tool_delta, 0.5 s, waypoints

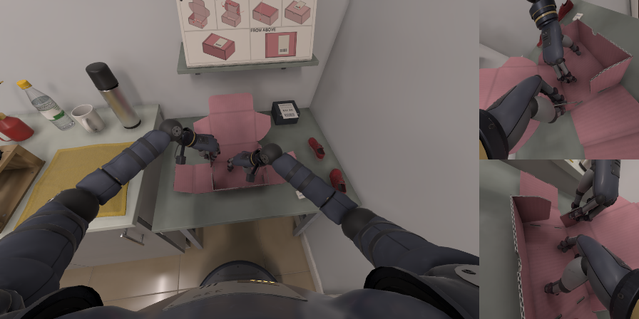R 4 655 404, -1 100 1, -85 -2 53, 84, tips 15 -3 124, 24 96 125, 7 96 125, -10 40 66, -22 39 60. L -120 604 450, -3 99 14, -98 0 -20, 0, tips 13 -37 124, 23 -49 125, 7 -51 125, -10 -42 57, -22 -42 51. Base. Head -3 54. Camera 672, 0 81 59, 100 0 0

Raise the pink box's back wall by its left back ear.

R499495519502501500501t497503501m499507501r500500500l500500500 L525499512500501500500t505481493i498507497m499509496r500500500l500500500 B500500500 E499500
